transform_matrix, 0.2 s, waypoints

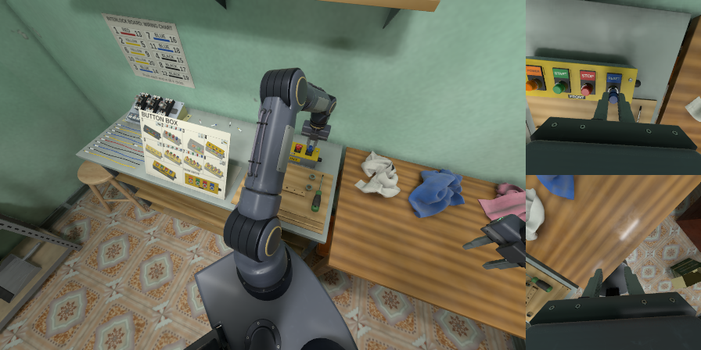R 523 -117 1036, 0 0 -100, -8 -100 0, 39. L 507 476 890, 0 0 -100, 64 -77 0, 16. Base. Head 60 55. Camera 10 63 1533, 29 49 -82, 86 -50 0
right matrix: 0.997 -0.076 0.000 0.523 -0.076 -0.997 0.003 -0.117 0.000 -0.003 -1.000 1.036; gripper: 0.039
left matrix: 0.768 0.641 -0.001 0.507 0.641 -0.767 -0.003 0.476 -0.003 0.002 -1.000 0.890; gripper: 0.016
base: 0.000 0.000 0.000
head: 1.043 0.964

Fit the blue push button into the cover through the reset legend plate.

left matrix: 0.767 0.641 -0.001 0.507 0.641 -0.767 -0.003 0.476 -0.002 0.002 -1.000 0.885; gripper: 0.010
